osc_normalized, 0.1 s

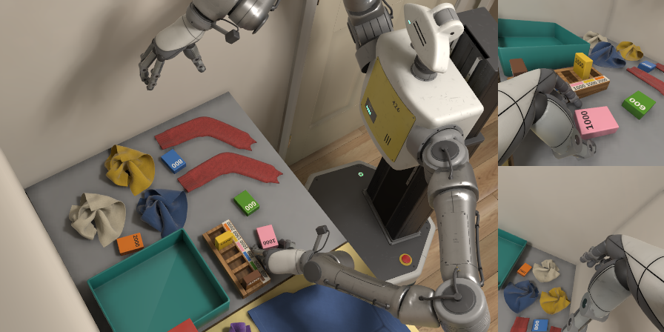R 677 -80 484, 0 0 -100, 100 0 0, 104, tips 9 -10 133, 25 112 135, 7 113 135, -11 113 131. L 513 185 18, -4 -69 -72, -100 6 0, 40, tips 12 -12 134, 17 -90 136, 7 -47 80, -11 -43 71. Base. Camera 873 760 1504, -22 -47 -85, -94 34 6

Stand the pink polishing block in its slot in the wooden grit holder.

[0.000, 0.000, 0.000, 0.000, 0.000, 0.000, -1.00, 0.000, 0.000, 0.000, 0.000, 0.000, 0.000, 0.000, 0.000, 0.000, 0.000, 0.000, 0.000, 0.000, 0.000, 0.000, 0.000, 0.000, 0.000, 0.23, 0.000, 0.000, 0.000, 0.000, 0.000, 0.000, 0.000, 0.000, 0.000, 0.000, 0.000, 0.000, 0.000, 0.000, 0.000]
